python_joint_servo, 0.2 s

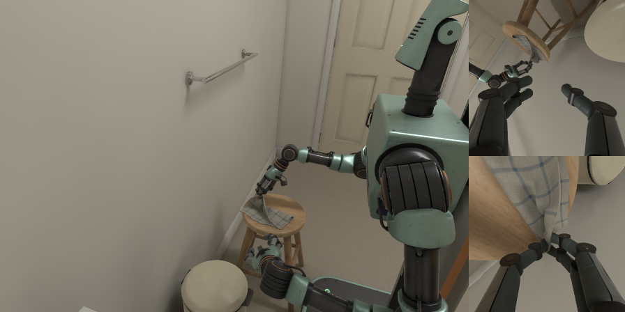R joints -4 30 100 44 -68 -52, 502 -319 520, 44 27 -86, 46 75 47, 0, tips 0 -5 146, 12 8 147, -12 5 148. L joints -21 12 118 -110 66 50, 394 85 602, 38 -82 -42, 70 56 -45, 45, tips 0 32 145, 12 -31 147, -12 -30 147. Torso joints 447. Camera 230 792 1311, 30 -83 -47, -94 -35 1
right.servo_j([-0.063, 0.520, 1.753, 0.775, -1.186, -0.910])
right.gripper.move(0.000)
right.move_thumb(0.000, -0.005, 0.146)
right.move_index(0.012, 0.008, 0.147)
right.move_middle(-0.012, 0.005, 0.148)
left.servo_j([-0.361, 0.201, 2.061, -1.925, 1.151, 0.873])
left.gripper.move(0.045)
left.move_thumb(0.000, 0.032, 0.145)
left.move_index(0.012, -0.031, 0.147)
left.move_middle(-0.012, -0.030, 0.147)
torso.move(0.447)

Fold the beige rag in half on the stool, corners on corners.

right.servo_j([-0.089, 0.560, 1.749, 0.852, -1.141, -0.926])
right.move_thumb(0.000, 0.005, 0.141)
right.move_index(0.012, 0.001, 0.144)
right.move_middle(-0.012, -0.005, 0.144)
left.servo_j([-0.362, 0.200, 2.062, -1.926, 1.151, 0.873])
left.move_middle(-0.012, -0.030, 0.146)
